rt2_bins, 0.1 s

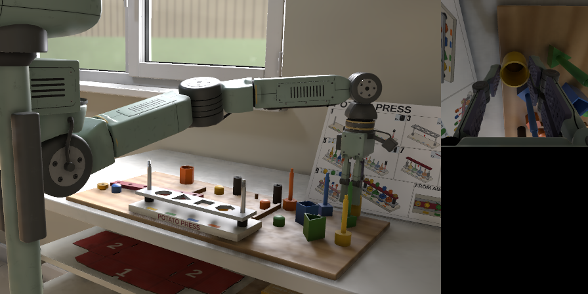R 823 -291 869, 0 0 -100, -99 -11 1, 38. Base. Camera -202 -748 1184, 75 63 -19, 65 -76 3

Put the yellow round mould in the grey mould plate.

0 126 131 144 128 128 128 186 128 128 128
